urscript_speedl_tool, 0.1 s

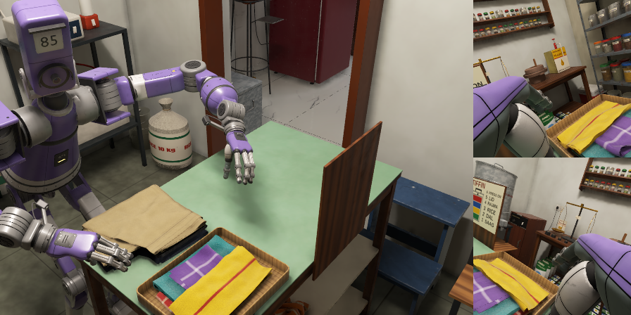R -310 769 765, 49 85 19, 85 -42 -31, 96, tips 15 -11 123, 21 104 125, 4 104 126, -13 105 122. L -23 769 1091, -12 85 -51, -42 42 80, 96, tips 15 10 124, 21 -103 125, 4 -104 125, -12 -105 122. Base. Camera 1766, -1 54 84, 100 2 0

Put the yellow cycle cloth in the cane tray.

speedl(in_tool([-0.024, -0.040, -0.035, 0.00, 0.00, 0.00]), a=5) # right
rq_move(0) # right
set_thumb([0.000, 0.000, 0.000]) # right
set_index([0.000, 0.000, 0.000]) # right
set_middle([0.000, 0.000, 0.000]) # right
set_ring([0.000, 0.000, 0.000]) # right
speedl(in_tool([-0.018, 0.040, -0.050, 0.00, 0.00, 0.00]), a=5) # left
rq_move(0) # left
set_thumb([0.000, 0.000, 0.000]) # left
set_index([0.000, 0.000, 0.000]) # left
set_middle([0.000, 0.000, 0.000]) # left
set_ring([0.000, 0.000, 0.000]) # left
set_base([0.000, 0.000, 0.00])
